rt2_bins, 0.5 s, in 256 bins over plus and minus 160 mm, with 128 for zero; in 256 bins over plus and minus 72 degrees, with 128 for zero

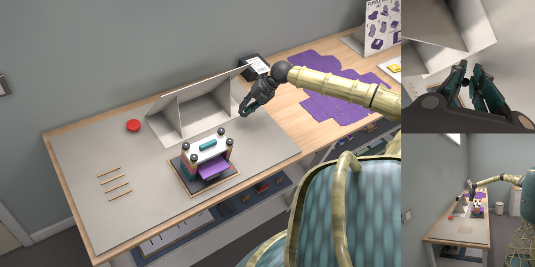R 662 -580 105, 26 35 -90, -74 -52 -42, 17. Base. Camera 130 248 1097, 43 -46 -78, -65 -76 10

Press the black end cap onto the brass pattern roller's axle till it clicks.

0 97 174 131 151 131 110 236 128 128 128
